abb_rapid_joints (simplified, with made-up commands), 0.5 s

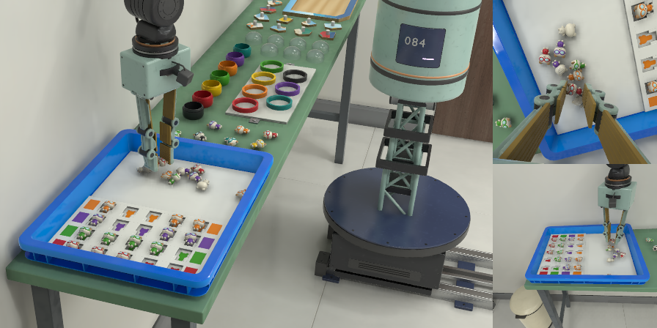R joints 28 65 65 0 50 -93, 909 -474 57, 0 0 -100, 90 -43 0, 31. Torso joints 201. Camera 2162 67 847, -83 -23 -51, -28 96 3
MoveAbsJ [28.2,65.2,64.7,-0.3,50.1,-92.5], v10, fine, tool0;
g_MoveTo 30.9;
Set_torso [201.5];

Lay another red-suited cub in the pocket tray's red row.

MoveAbsJ [26.7,70.7,51.5,-0.2,57.8,-105.3], v150, fine, tool0;
g_MoveTo 29.2;
